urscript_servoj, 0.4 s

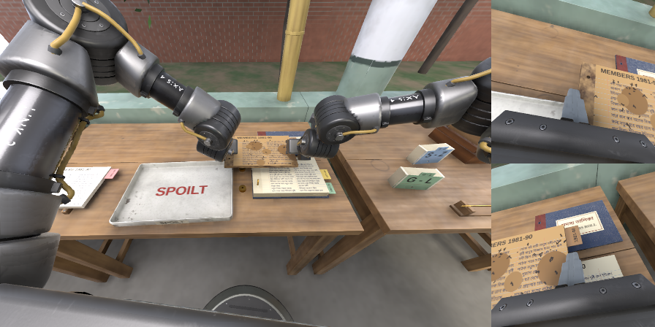R joints 109 20 -114 112 -63 -37 -7, 629 -135 93, 72 6 -69, 10 -99 2, 0. L joints 119 6 -129 117 -67 -31 26, 598 140 94, 72 11 -68, 13 -99 -2, 0. Torso joints 625. Base. Head 6 46. Camera 131 8 502, 69 7 -72, 10 -99 0
servoj([1.9001, 0.3576, -1.9983, 1.9616, -1.1004, -0.6409, -0.1309]) # right
rq_move(255) # right
servoj([2.0778, 0.1043, -2.2460, 2.0420, -1.1692, -0.5434, 0.4542]) # left
rq_move(255) # left
set_torso([0.625])
set_base([0.000, 0.000, 0.0000])
set_head([0.1005, 0.7992])

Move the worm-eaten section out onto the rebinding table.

servoj([1.8412, 0.1174, -1.9496, 1.6122, -1.0471, -0.5539, -0.2274]) # right
servoj([1.9981, 0.4391, -2.1883, 1.9361, -1.0297, -0.6032, -0.0222]) # left
rq_move(254) # left
set_base([0.000, 0.000, -0.0002])
